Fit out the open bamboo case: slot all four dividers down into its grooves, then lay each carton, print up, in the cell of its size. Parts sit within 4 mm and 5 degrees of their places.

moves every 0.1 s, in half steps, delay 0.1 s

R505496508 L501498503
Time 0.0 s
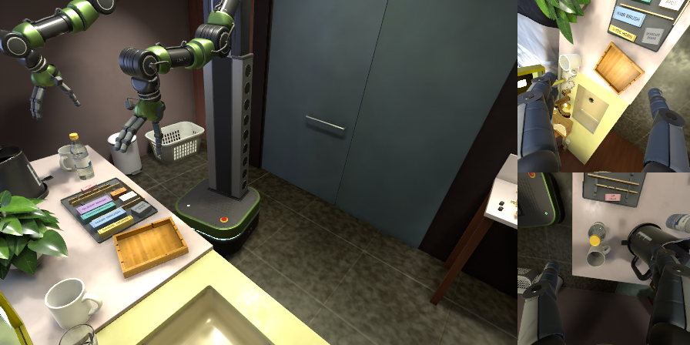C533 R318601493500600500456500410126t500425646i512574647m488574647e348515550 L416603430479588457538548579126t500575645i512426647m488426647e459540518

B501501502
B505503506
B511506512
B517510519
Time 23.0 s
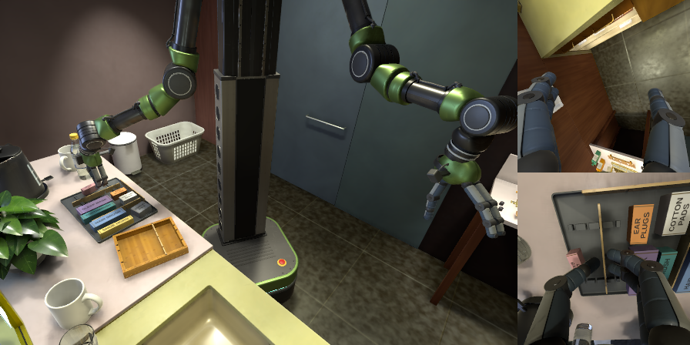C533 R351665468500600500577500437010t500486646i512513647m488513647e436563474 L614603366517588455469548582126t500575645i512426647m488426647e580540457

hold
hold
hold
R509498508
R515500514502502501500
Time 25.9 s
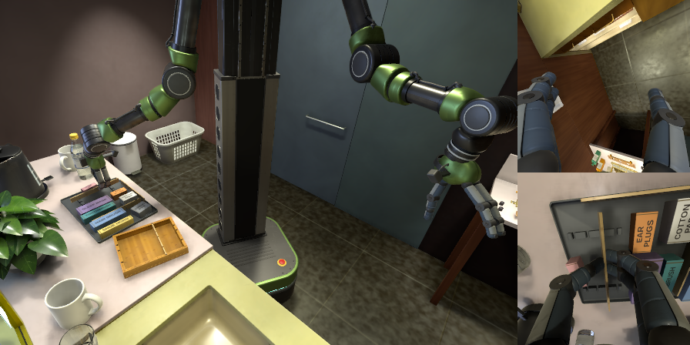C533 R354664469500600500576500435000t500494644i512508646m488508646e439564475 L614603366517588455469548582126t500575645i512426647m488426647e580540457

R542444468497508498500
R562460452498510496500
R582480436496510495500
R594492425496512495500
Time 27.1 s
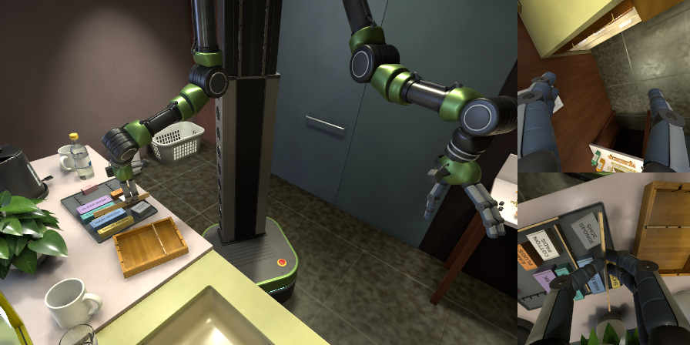C533 R400656432505600493562491422000t500494644i512508646m488508646e459565484 L614603366517588455469548582126t500575645i512426647m488426647e579540457

R600508422494512494500
R594516425494512494500
R576532437494510494500
R556544453493508496500
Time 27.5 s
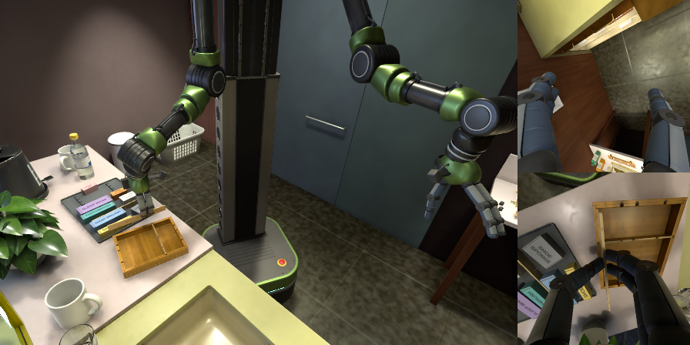C533 R416658419507599490556488418000t500494644i512508646m488508646e455565482 L614603366517588455469548582126t500575645i512426647m488426647e579540457

R533544474
R515534488
R503520499
R499508502t500520489m500478488
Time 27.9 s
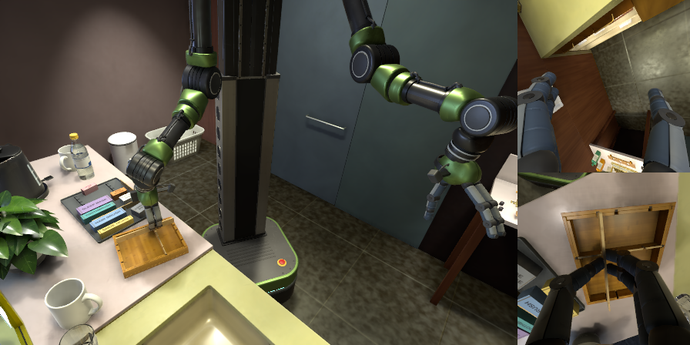C533 R421665416508599488554486417000t500494644i512508646m488508646e454565478 L614603366517588455469548582126t500575645i512426647m488426647e579540457

hold
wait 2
R497500501499500502500
R497500501498500503500
R497502501497500505500
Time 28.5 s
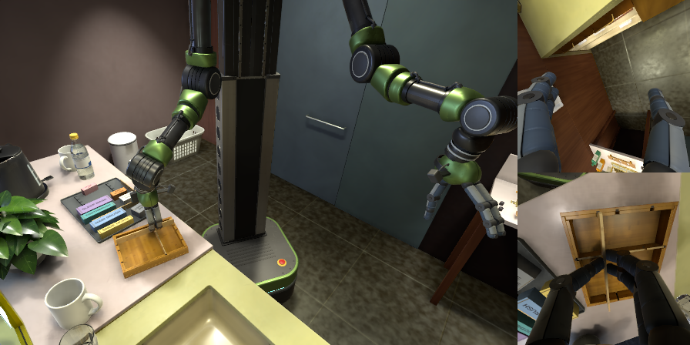C533 R420665415507599487554485417000t500494644i512508646m488508646e454565478 L614603366517588455469548582126t500575645i512426647m488426647e579540457

R497504501496500507500
R499506502
R499508502497500505500
R501510503
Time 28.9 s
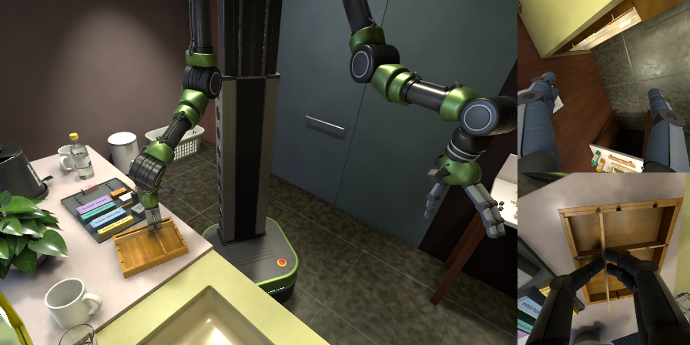C533 R420666415504599485555485418000t500494644i512508646m488508646e454565479 L614603366517588455469548582126t500575645i512426647m488426647e579540457

R501510503
R502508504
R502506504
R502506504499500497500t500519490i500478488
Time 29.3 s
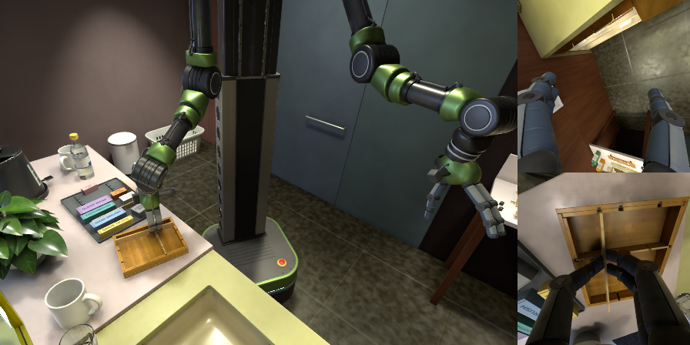C533 R420668416503599485555485418000t500494644i512508646m488508646e454565479 L614603366517588455469548582126t500575645i512426647m488426647e579540457

R502508504
R504510505502500497500
R504512505502500497500t500515493i500483492m500483492
Rt500505498i500494498m500494498
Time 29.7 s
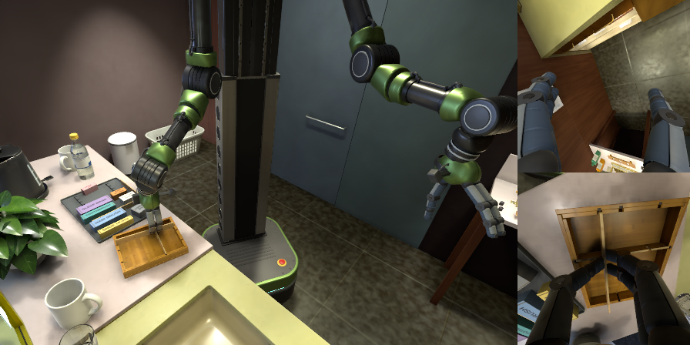C533 R420668416504599485555485418000t500495644i512508646m488508646e454565478 L614603366517588455469548582126t500575645i512426647m488426647e579540457

R504512505502500497500t500499500i500501500m500501500
Rt500497501i500502500m500502500
Rt500495501i500502499m500502499
hold
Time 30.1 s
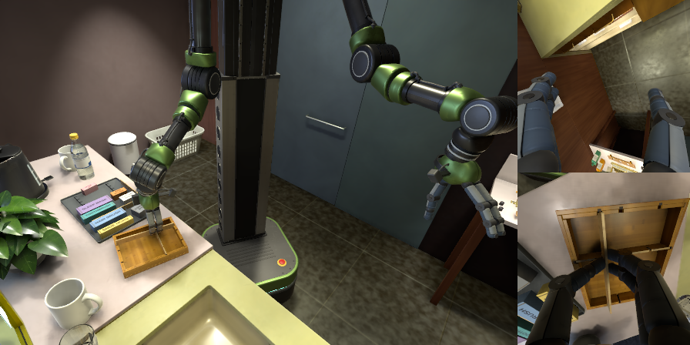C533 R420668416505599486555485418000t500495643i512512647m488512647e453565477 L614603366517588455469548582126t500575645i512426647m488426647e579540457

hold
Rt500494503
R504506505t500493503
R504494505
R504480505t500492504
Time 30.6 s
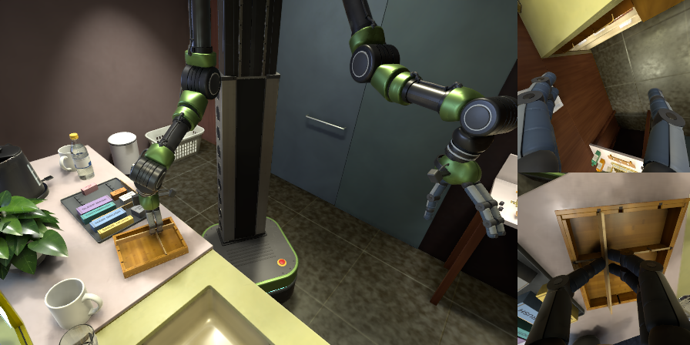C533 R420668416506599486555485418002t500493642i512512646m488512646e453565478 L614603366517588455469548582126t500575645i512426647m488426647e579540457

R501468506t500492503
R497462501t500498502i500497500m500497500
R488472492508500503500t500504500i500496500m500496500
R478488483516500505500t500505500i500496500
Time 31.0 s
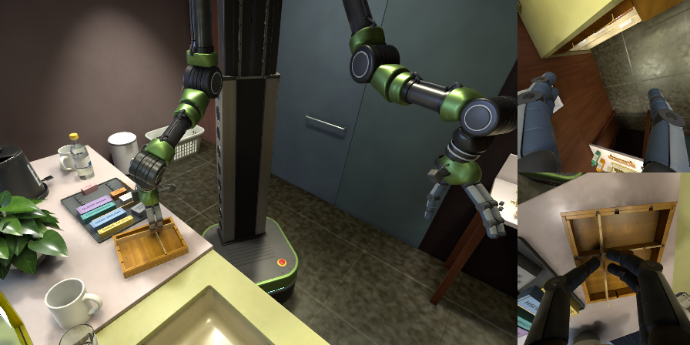C533 R420663416505599487555486417006t500487646i512510646m488510646e454565480 L614603366517588455469548582126t500575645i512426647m488426647e579540457

R468498472522500510500t500506499i500496500m500496500
R468500472522500510500t500505500i500496500m500496500
R477500480i500496500m500496500
R488498492508500503500t500503499i500498499m500498499
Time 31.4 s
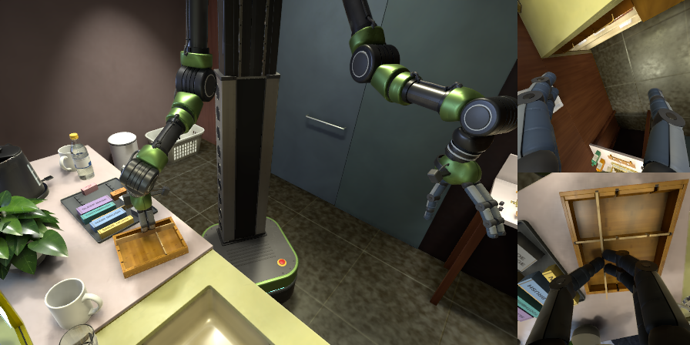C533 R415663411500600499555499417000t500494645i512506646m488506646e450564468 L614603365517588455469548582126t500575645i512426647m488426647e579540457

Rt500511494i500491496m500492496
R501498503t500519489i500485493m500485493
R501506503t500520488i500484492m500484492
R501514503t500512494i500490496m500490496
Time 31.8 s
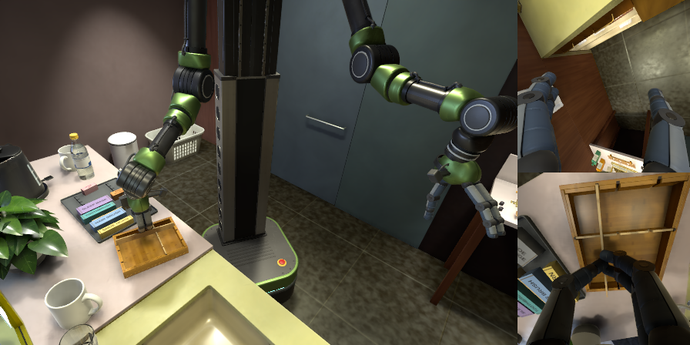C533 R415663411500600500555500417000t500499643i512502645m488502645e450564467 L614603366517588455469548582126t500575645i512426647m488426647e579540457

R500520500t500505497i500495498m500496498
R500520500t500499501i500501501m500501501
R502522501t500498501i500501500m500502501
R502520501i500501500
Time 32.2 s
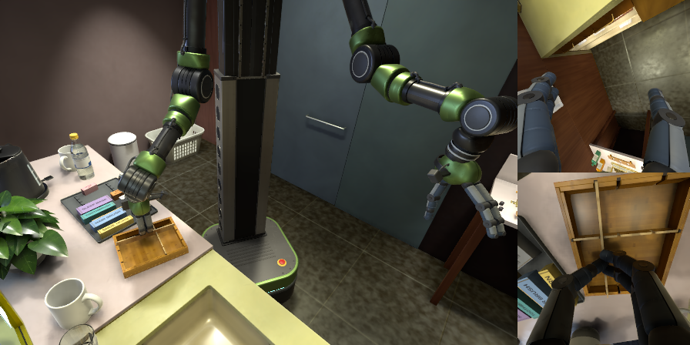C533 R415667411500600500555500417000t500496644i512504646m488504646e449564465 L614603366517588455469548582126t500575645i512426647m488426647e579540457

hold
Rt500504498i500497499m500497499
Rt500513493i500489495m500489495
Rt500521487i500483491m500483491
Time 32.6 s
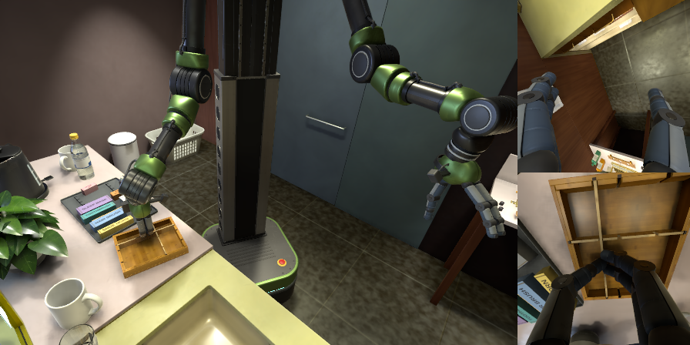C533 R415668411500600500555500417000t500497644i512504645m488503645e448564464 L614603366517588455469548582126t500575645i512426647m488426647e579540457

Rt500521487i500482491m500483491
R499502502i500483491
R499506502
R499512502
R499518502
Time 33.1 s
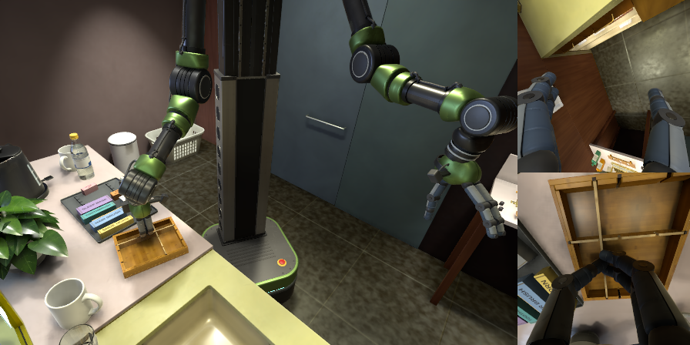C533 R415669411500600500555500416000t500497643i512503645m488503645e448564463 L614603366517588455469548582126t500575645i512426647m488426647e579540457

R499520502
R499522502
hold
hold
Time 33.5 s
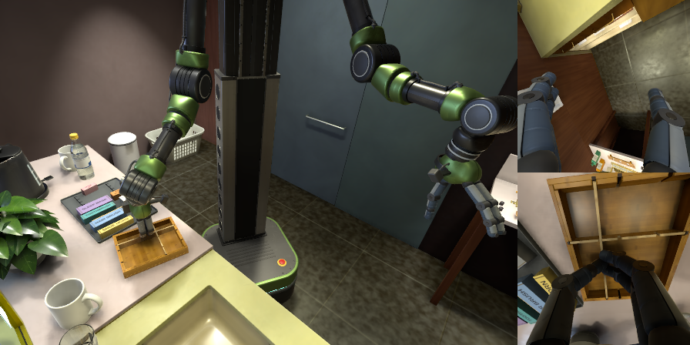C533 R415669411500600500555500416000t500497643i512502645m488502645e448563462 L615603366517588455469548582126t500575645i512426647m488426647e580540457

hold
R499508502t500519489i500486493m500486493
R499494502t500508495i500495497m500495497
R499484502t500495501i500505501m500505501
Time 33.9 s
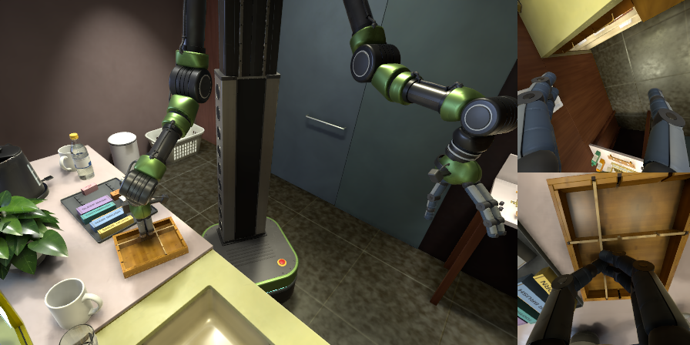C533 R415669411500600500555500416000t500497643i512502645m488502645e448564463 L614603366517588455469548582126t500575645i512426647m488426647e580540457

R499476502t500491502i500509501m500509501
R501466503i500508502m500508502
R500460507t500493502i500506501m500506501
R494462513500496500500t500490501i500510501m500510501
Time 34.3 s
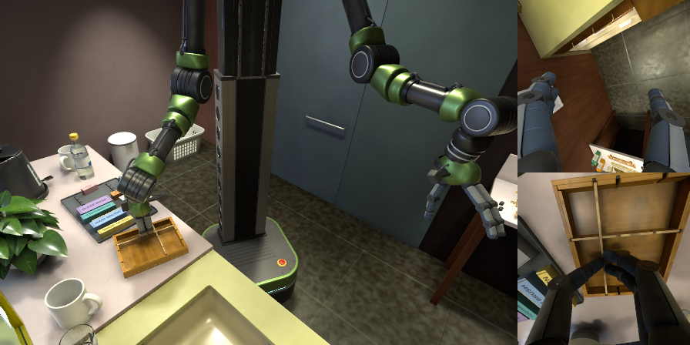C533 R415665411500600500555500417004t500489645i512510646m488510646e449564466 L614603366517588455469548582126t500575645i512426647m488426647e579540457

R483472522500488500500
R465484539500478500500
R448492559500472500500m500503500
R432496580500468500500
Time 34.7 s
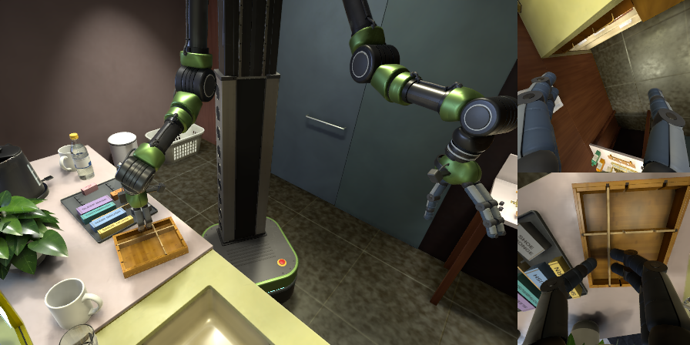C533 R410660417500600500564500423021t500480646i512519647m488519647e452565473 L614603366517588455469548582126t500575645i512426647m488426647e579540457

R422496592499466502500
R419498600499464502500
R416500601501464503500
R418502597501464503500
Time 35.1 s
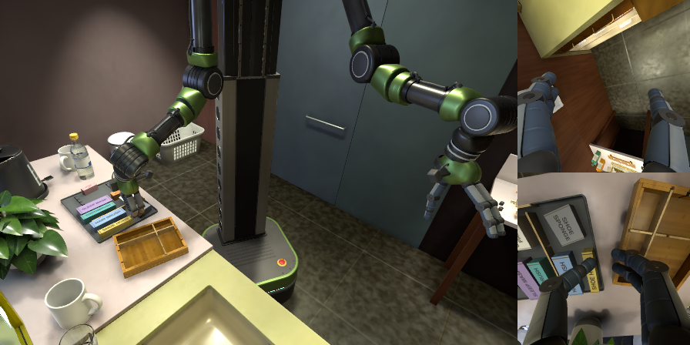C533 R397660431501600500577499436022t500480646i512519647m488519647e457565482 L614603366517588455469548582126t500575645i512426647m488426647e579540457

R423506591501466503500
R435514575501470503500
R452520557501476503500
R473526535
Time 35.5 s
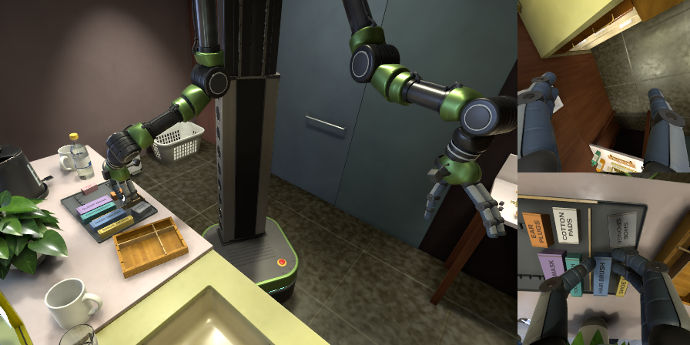C533 R384661445500600500588500452022t500480646i512519647m488519647e460565483 L614603366517588455469548582126t500575645i512426647m488426647e580540457

R488526516
R497518505500498500500
hold
hold
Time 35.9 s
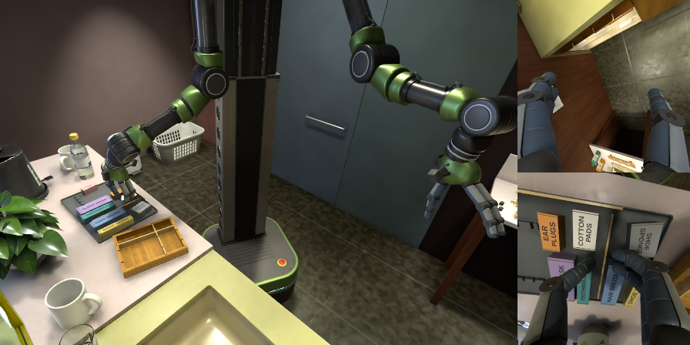C533 R382665448500600500590500456022t500480646i512519647m488519647e459565481 L614603366517588455469548582126t500575645i512426647m488426647e579540457

hold
R502510501
R501520503
R501530503
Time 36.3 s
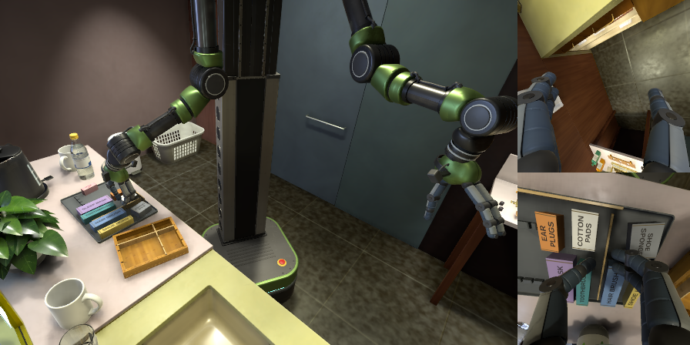C533 R382667448500600500590500456022t500480646i512519647m488519647e458565481 L614603366517588455469548582126t500575645i512426647m488426647e579540457

R501532503
R501530503
R500522500499502502500t500501500i500499500m500499500
R499514497499512502500t500505499i500496499m500496499
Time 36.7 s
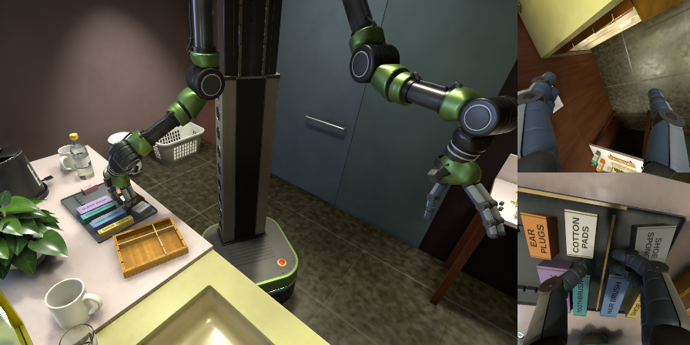C533 R382672448500600500590500456022t500480646i512519647m488519647e455565479 L614603366517588455469548582126t500575645i512426647m488426647e579540457

R500506496500526500500t500504500i500496500m500496500
R499500494500536500500t500507497i500494498m500494498
R499498494500538500500t500514494i500489496m500489496
R499500497500526500500t500499500i500500501m500500501
